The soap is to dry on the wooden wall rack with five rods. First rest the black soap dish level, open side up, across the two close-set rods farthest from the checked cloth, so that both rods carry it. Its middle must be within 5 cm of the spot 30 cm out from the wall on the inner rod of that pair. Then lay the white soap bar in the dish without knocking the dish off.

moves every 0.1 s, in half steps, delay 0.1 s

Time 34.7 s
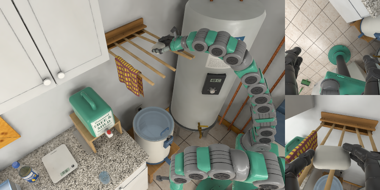C548 R519635465425542552552489584066t500453645i512529646m488545646e620642413 L529725309500600500510500600126t500575645i512426647m488426647e591645300

R535510609498510496500
R535516607498508496500e494514553
R530518597497504495500e490518552
R523520580e489518546
R519516567500504497500e494514537
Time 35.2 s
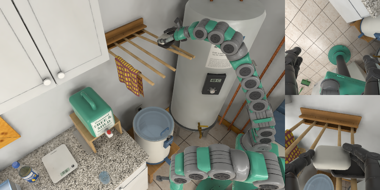C548 R528639491430546554556489582066t500453645i512529646m488545646e619646427 L529725309500600500510500600126t500575645i512426647m488426647e591645300

R511506530
hold
R502498501500500500500
hold
hold
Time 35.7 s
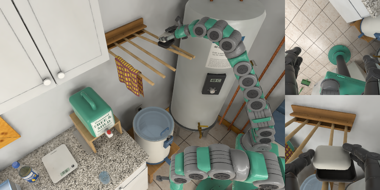C548 R529640495430546555557489582066t500453645i512529646m488545646e619647429 L529725309500600500510500600126t500575645i512426647m488426647e591645300

R501500498
R507510504
R516518509
R516526509
R510532506
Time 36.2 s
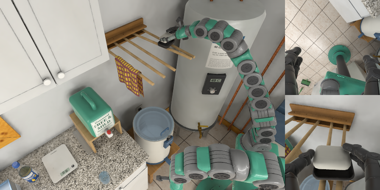C548 R531642496430546555557489581066t500453645i512529646m488545646e623645430 L529725309500600500510500600126t500575645i512426647m488426647e591645300

R506526502
R503524500t500507500m500489500
Rt500502500m500496500
Rt500499500i500501500m500501500
R500502500t500499500i500502500m500501500
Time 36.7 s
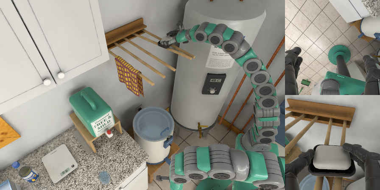C548 R532647496430546555557489582068t500452645i512529646m488546647e630643430 L529725309500600500510500600126t500575645i512426647m488426647e591645300

Rt500498500i500503500m500502500
Rt500498500i500503500m500502500
Rt500494500i500508500m500505500
Rt500490500i500518501m500510500
Rt500490500i500523501m500510500
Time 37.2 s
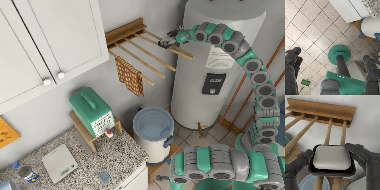C548 R532647496430546555557489582082t500446646i512538646m488552647e630643430 L529725309500600500510500600126t500575645i512426647m488426647e591645300

Rt500494500i500518500m500506500
Rt500499500m500501500
Rt500502500
hold
Ri500501500
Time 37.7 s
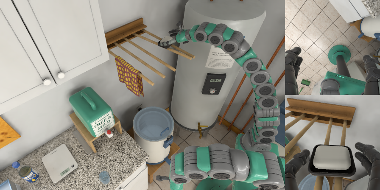C548 R532647496430546555557489582097t500443646i512556646m488557647e630643430 L529725309500600500510500600126t500575645i512426647m488426647e591645300

hold
hold
hold
hold
hold
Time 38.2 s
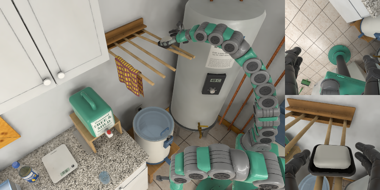C548 R532647496430546555557489582097t500443646i512556647m488557647e630643430 L529725309500600500510500600126t500575645i512426647m488426647e591645300

hold
hold
R504478498
R511456493503500503500
R527440481503500505500
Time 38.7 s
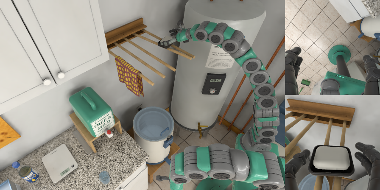C548 R533643496430546555557489582097t500443646i512556647m488557647e629643430 L529725309500600500510500600126t500575645i512426647m488426647e591645300

R546440468505500504500
R566452454503500503500
R578466446
R582476447
R576478452499500502500
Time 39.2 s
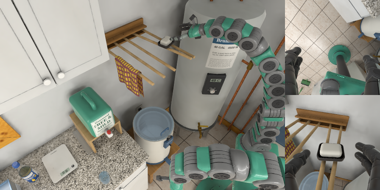C548 R547633486429542556557488581097t500443646i512556647m488557647e643636423 L529725309500600500510500600126t500575645i512426647m488426647e591645300

R559484461
R543486471
R520498486
R508498494
hold
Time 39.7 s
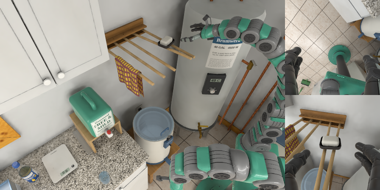C548 R559630478429542556557489581097t500443646i512556647m488557647e658632416 L529725309500600500510500600126t500575645i512426647m488426647e591645300

hold
hold
hold
hold
hold
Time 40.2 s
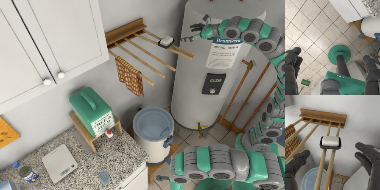C548 R559630478429542556557489581097t500443646i512556647m488557647e658632416 L529725309500600500510500600126t500575645i512426647m488426647e591645300

hold
hold
hold
hold
hold
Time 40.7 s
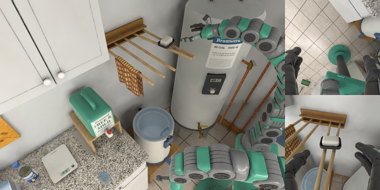C548 R559630478429542556557489581097t500443646i512556647m488557647e658632416 L529725309500600500510500600126t500575645i512426647m488426647e591645300

hold
hold
hold
hold
